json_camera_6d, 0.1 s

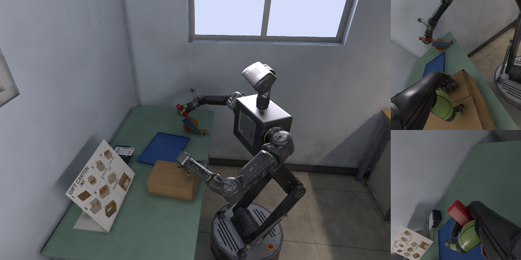R -132 -119 1952, -50 56 -65, -73 12 67, 0, tips 15 11 125, 21 24 99, 5 28 91, -9 27 91, -19 30 92. L -35 246 1511, 1 82 57, -6 57 -82, 43, tips 15 -21 124, 21 -79 125, 4 -79 125, -12 -80 122, -28 -82 110. Base. Camera 1177, -1 -82 -57
{"right": {"position": [-0.132, -0.119, 1.952], "rotation": [-0.459, -0.816, -0.351, -0.733, 0.124, 0.669], "gripper": 0.000, "thumb": [0.015, 0.011, 0.125], "index": [0.021, 0.024, 0.099], "middle": [0.005, 0.028, 0.091], "ring": [-0.009, 0.027, 0.091], "little": [-0.019, 0.030, 0.092]}, "left": {"position": [-0.035, 0.246, 1.511], "rotation": [0.998, 0.032, -0.055, -0.064, 0.573, -0.817], "gripper": 0.043, "thumb": [0.015, -0.021, 0.124], "index": [0.021, -0.079, 0.125], "middle": [0.004, -0.079, 0.125], "ring": [-0.012, -0.080, 0.122], "little": [-0.028, -0.082, 0.110]}, "base": [0.000, 0.000, 0.000]}

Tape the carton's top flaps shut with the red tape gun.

{"right": {"position": [-0.132, -0.119, 1.952], "rotation": [-0.459, -0.816, -0.351, -0.732, 0.124, 0.670], "gripper": 0.002, "thumb": [0.015, 0.011, 0.125], "index": [0.019, 0.030, 0.100], "middle": [0.005, 0.027, 0.084], "ring": [-0.008, 0.023, 0.080], "little": [-0.016, 0.028, 0.086]}, "left": {"position": [-0.035, 0.255, 1.512], "rotation": [0.998, 0.029, -0.055, -0.062, 0.563, -0.824], "gripper": 0.048, "thumb": [0.015, -0.016, 0.124], "index": [0.021, -0.078, 0.126], "middle": [0.004, -0.079, 0.125], "ring": [-0.012, -0.080, 0.122], "little": [-0.028, -0.082, 0.110]}, "base": [0.000, 0.000, 0.000]}
